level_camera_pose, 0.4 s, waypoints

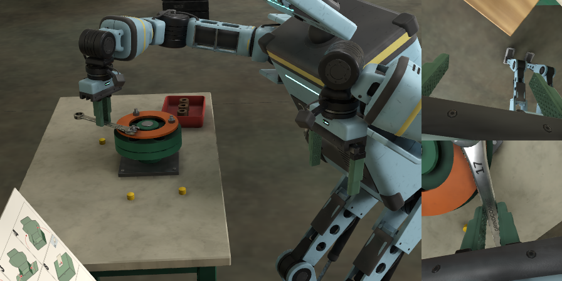R -297 685 1533, -2 100 -2, -55 -3 -84, 17. L 214 568 1018, 0 100 0, -43 0 90, 110. Base. Camera 817, -1 44 90, 100 2 0
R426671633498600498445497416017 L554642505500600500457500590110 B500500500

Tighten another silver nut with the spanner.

R429671638500600500434500425000 B500500501
